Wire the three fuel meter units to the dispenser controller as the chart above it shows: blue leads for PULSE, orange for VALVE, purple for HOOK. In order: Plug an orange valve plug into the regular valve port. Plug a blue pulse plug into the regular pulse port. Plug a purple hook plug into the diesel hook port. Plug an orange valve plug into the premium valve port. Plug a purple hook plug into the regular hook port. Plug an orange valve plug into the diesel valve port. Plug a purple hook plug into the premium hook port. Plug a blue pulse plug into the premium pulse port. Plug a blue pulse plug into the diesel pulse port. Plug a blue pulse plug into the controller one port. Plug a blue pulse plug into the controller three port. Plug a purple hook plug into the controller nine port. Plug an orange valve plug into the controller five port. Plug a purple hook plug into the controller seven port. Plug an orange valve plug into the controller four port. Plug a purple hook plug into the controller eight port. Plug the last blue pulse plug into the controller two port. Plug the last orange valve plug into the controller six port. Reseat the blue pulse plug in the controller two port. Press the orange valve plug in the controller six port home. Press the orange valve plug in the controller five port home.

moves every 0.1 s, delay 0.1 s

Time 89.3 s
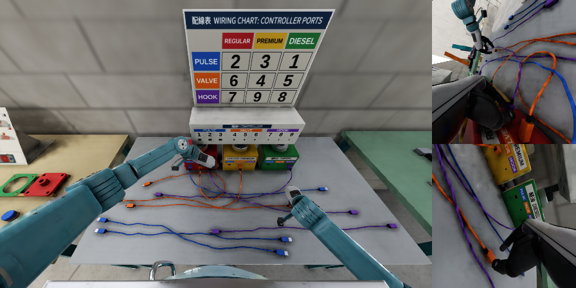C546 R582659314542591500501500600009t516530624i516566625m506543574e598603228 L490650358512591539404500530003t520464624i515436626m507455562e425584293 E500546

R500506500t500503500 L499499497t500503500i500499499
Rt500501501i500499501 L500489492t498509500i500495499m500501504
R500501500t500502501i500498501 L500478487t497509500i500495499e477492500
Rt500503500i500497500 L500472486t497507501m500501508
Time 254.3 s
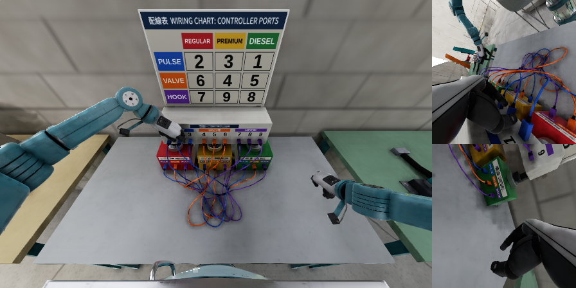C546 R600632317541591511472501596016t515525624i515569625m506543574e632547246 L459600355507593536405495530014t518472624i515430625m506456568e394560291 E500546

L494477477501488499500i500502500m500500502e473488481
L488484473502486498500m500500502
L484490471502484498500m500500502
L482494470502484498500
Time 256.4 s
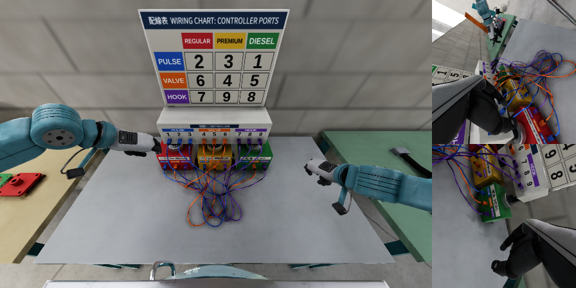C546 R587613324537590522449500586012t516528624i516567625m506543574e632544247 L444590329491590542402500480016t516475625i515432625m507456574e369551262 E500546

R463467516500482500500t500506499i500494499m500500497e495489523
R459471515500482500500t500501500i499500500m500501500e493491527
R457477514500482500500t499497501m500500501e490493531
R454483515500482501500
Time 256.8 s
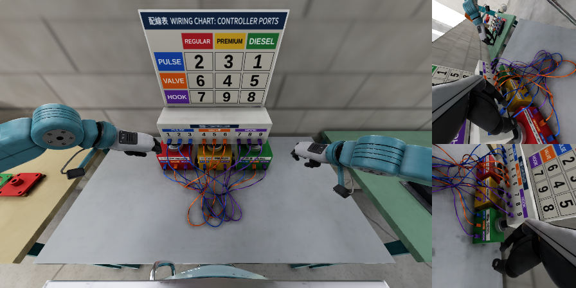C546 R570600331530590530429500570009t516530624i515565625m506544573e629540259 L444590329491590542402500480016t516475625i515432625m507456574e369551262 E500546

R453488517500482501500t500497500i500500501
R451493517500482500500i500499500
R451496517500483500500
R451498517500483501500
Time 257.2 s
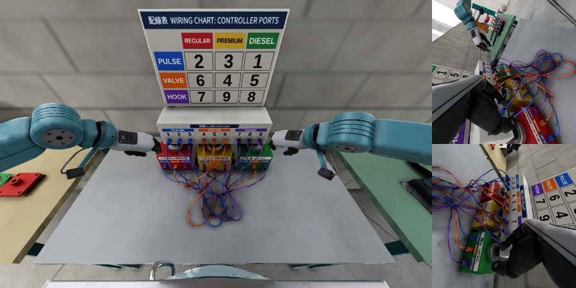C546 R549595338521590537413501549014t515527624i515567626m506543574e620538275 L444590329491590542402500480016t516475625i515432625m507456574e369551262 E500546

R451499517500482501500e472493535
R451499518501482500500
R452499518501482500500
R451499518500483500500
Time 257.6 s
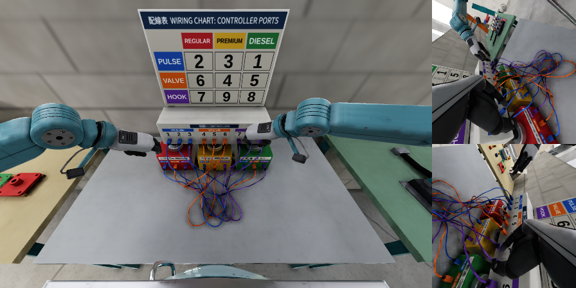C546 R528595346511590541403501525013t515526624i515567625m506543574e607536290 L444590329491590542402500480016t516475625i515432625m507456574e369551262 E500546

R453501518500483501500
R462511518500486501500
R473521518501490500500
R486525515501495500500
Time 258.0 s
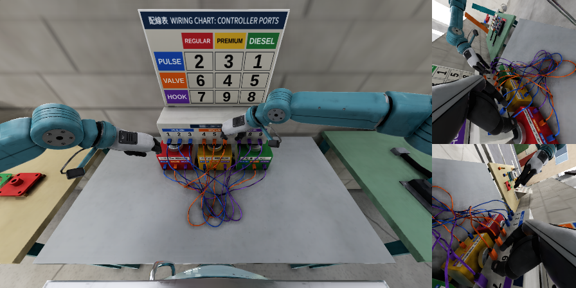C546 R510598354502591542400500503013t515526624i515567625m506543574e592539300 L445590329491590542402500480016t516475625i515432625m507456574e369551262 E500546

R496522510e491511504
R501513505
hold
hold
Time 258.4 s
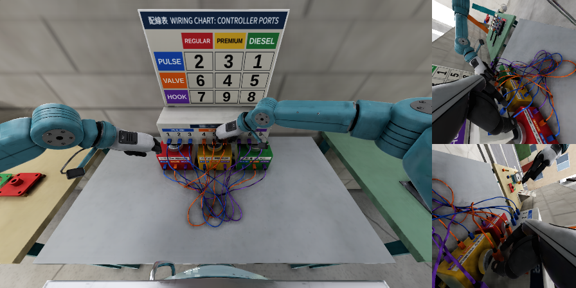C546 R508605358500590543400500500013t515526624i515567625m506543574e590542302 L444590329492590542402500481016t516475625i515432625m507456574e369551262 E500546

Rt500502500i500498500
Rt500504500i500496500
R500500500i500496500
Rt500504500i500495500
Rt500503500i500495500
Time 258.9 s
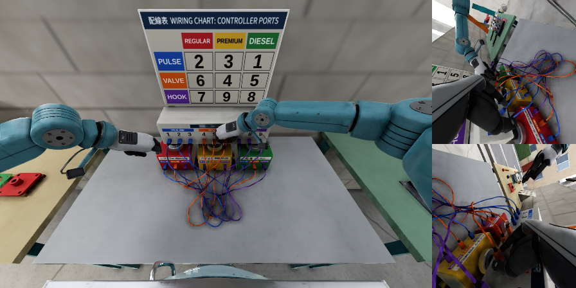C546 R508605358500590543400500500008t515530624i515563625m506543574e590542301 L444590329492590542402500481016t516475625i515432625m507456574e369551262 E500546

Rt500503500i501495500
Rt500503500i500499500
Rt500503500
Ri501495499
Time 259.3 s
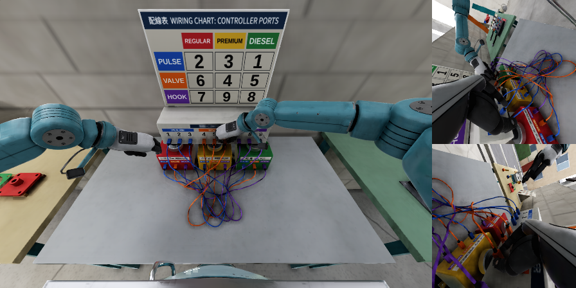C546 R508605358500590543400500500004t515533624i516561626m506543574e590542301 L444590329492590542402500481016t516475625i515432625m507456574e369551262 E500546

Rt501508497i502488496m500500497
Rt501514495i503482494
Rt501517494i503481493m500500497
Rm500500497
